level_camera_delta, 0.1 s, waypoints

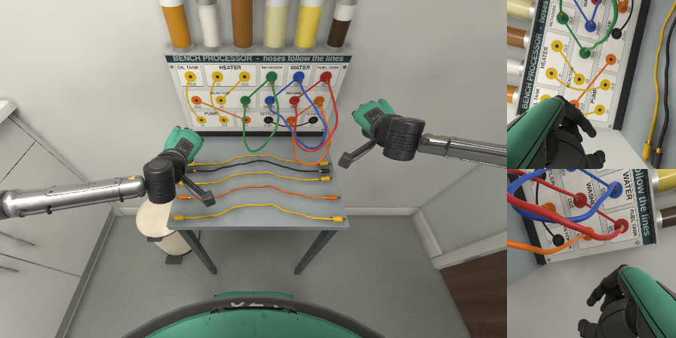R 314 407 437, 50 77 39, -36 -23 91, 10, tips 15 29 124, 15 65 125, 7 43 74, -10 40 66, -21 39 60. L -188 446 396, -42 74 53, -50 30 -82, 10, tips 15 -29 124, 15 -65 126, 6 -43 74, -10 -41 66, -22 -39 60. Base. Head 0 50. Camera 579, 0 80 60, 100 0 0

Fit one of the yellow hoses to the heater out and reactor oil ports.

R509539501497515495501t500500500i500500500m500500500r500500499l500500500 L494519506494482506499t500500500i500500500m500500499r500500500l500500500 B500500500
